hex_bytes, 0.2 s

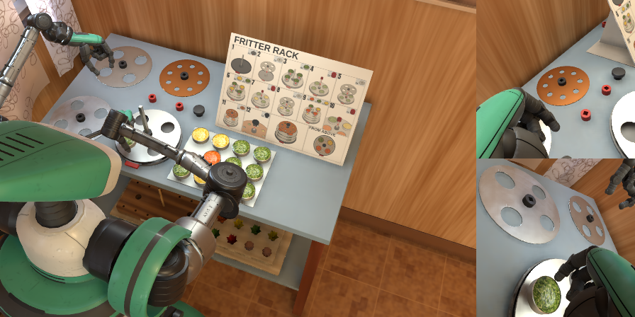R -352 1147 858, 13 99 6, -39 0 92, 42, tips 15 7 124, 15 85 126, 6 44 74, -10 39 64, -21 39 59. L -426 1059 1067, 26 91 -31, -77 0 -63, 20, tips 15 -22 124, 15 -71 126, 6 -44 75, -10 -40 67, -21 -39 60. Base. Camera 1213, -1 83 56, 100 1 0

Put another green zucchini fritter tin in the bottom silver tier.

7946677B47F78B18988E8800800800800800800800800800801801819800800800800800800800800800CA0800800800800800800800800800800800800800800800800800800
